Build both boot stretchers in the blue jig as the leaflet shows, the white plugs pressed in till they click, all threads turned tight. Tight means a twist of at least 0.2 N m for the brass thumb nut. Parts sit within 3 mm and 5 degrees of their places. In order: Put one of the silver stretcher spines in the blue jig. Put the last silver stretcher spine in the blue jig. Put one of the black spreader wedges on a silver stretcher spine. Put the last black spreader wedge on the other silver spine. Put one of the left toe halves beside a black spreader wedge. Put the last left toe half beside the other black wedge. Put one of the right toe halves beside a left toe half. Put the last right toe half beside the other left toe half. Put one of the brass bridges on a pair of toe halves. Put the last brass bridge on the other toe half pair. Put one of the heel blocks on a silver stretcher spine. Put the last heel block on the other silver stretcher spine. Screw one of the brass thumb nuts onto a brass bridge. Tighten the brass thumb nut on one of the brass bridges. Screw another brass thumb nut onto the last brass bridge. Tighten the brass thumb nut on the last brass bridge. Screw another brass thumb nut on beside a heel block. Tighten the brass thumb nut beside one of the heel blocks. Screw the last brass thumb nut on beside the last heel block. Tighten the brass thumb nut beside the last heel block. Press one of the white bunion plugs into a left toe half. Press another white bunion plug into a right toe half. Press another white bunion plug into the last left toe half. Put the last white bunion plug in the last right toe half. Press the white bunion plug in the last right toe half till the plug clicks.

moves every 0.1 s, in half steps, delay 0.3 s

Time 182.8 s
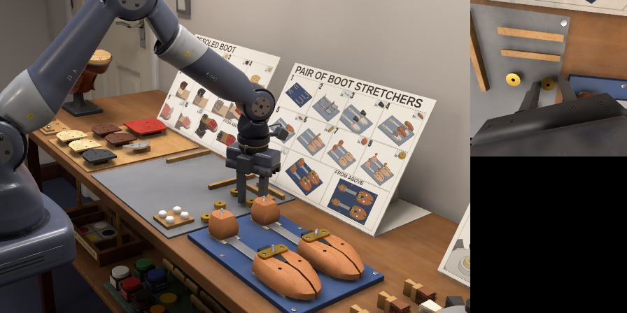C521 R511641548499600499585500448040e452525529

hold
hold
hold
hold
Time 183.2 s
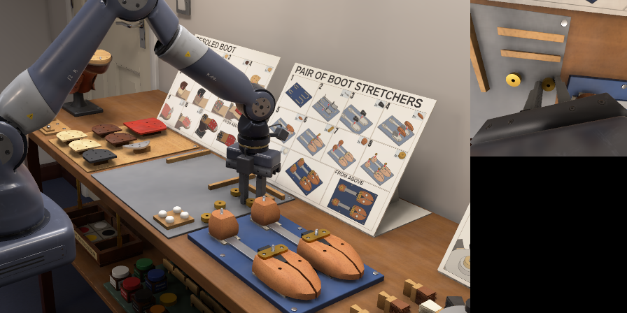C521 R512641548499600499585500448024e452525529

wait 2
R500482498
R501460494
R507434481
R515420467500496500500
R519434458500478500500
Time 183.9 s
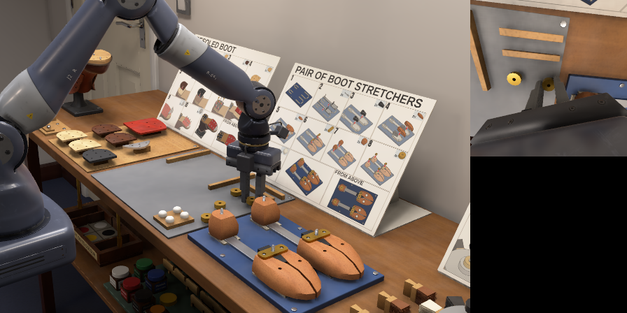C521 R512637548499600499585500448023e451523528

R521460456500458500500
R523480454500444500500
R526488447500436500500
R532496438500432500500
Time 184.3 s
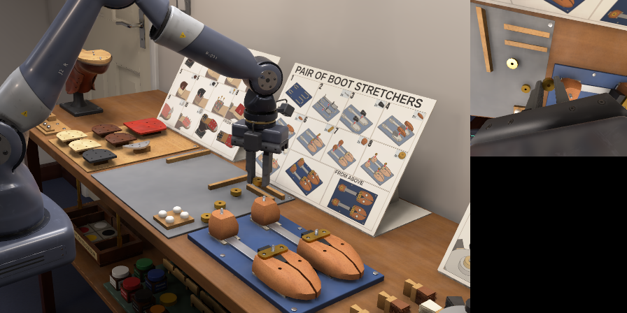C521 R517624538499600500594500467023e447519523

R537500429500430500500
R540500422500430500500
R540500422500432500500
R540500422500430498500
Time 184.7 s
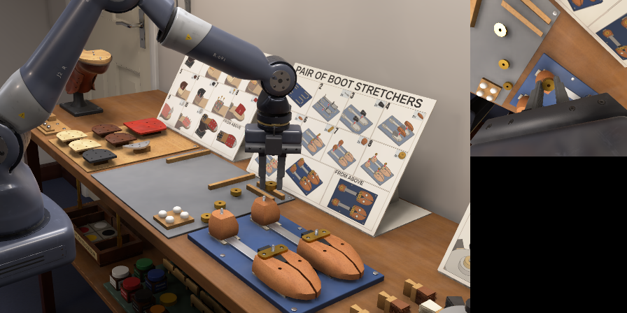C521 R523623526499600500599501512023e451521517

R537500427500432498500
R532500436500432498500
R528500447500432500500
R524500451500440500500
